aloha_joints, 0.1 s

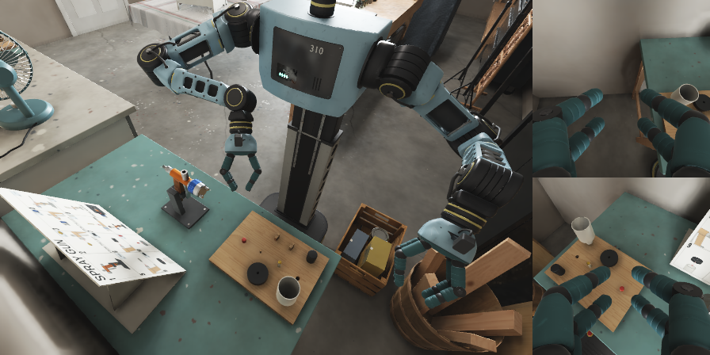R joints 68 39 -90 135 -152 70 -23, 408 11 1045, 57 42 -71, 58 -82 -2, 22, tips 19 -19 131, 19 19 131, -19 19 131, -19 -19 131. L joints -36 51 46 128 -115 65 -88, 442 441 1091, 70 -6 -71, -9 -100 0, 39, tips 19 28 131, 19 -27 131, -19 -27 131, -19 27 131. Torso joints 802. Base. Camera 732 281 1559, -56 -34 -75, -56 83 4
[-0.624, 0.895, 0.804, 2.225, -2.012, 1.143, -1.530, 0.35, 0.019, 0.028, 0.131, 0.019, -0.027, 0.131, -0.019, -0.027, 0.131, -0.019, 0.027, 0.131, 1.182, 0.688, -1.579, 2.356, -2.661, 1.223, -0.399, 0.19, 0.019, -0.019, 0.131, 0.019, 0.019, 0.131, -0.019, 0.019, 0.131, -0.019, -0.019, 0.131, 0.802, 0.000, 0.000, 0.000]

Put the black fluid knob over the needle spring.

[-0.624, 0.895, 0.804, 2.225, -2.012, 1.142, -1.531, 0.35, 0.019, 0.028, 0.131, 0.019, -0.028, 0.131, -0.019, -0.027, 0.131, -0.019, 0.027, 0.131, 1.178, 0.676, -1.595, 2.352, -2.681, 1.226, -0.410, 0.19, 0.019, -0.019, 0.131, 0.019, 0.018, 0.131, -0.019, 0.019, 0.132, -0.019, -0.020, 0.131, 0.802, 0.000, 0.000, 0.000]
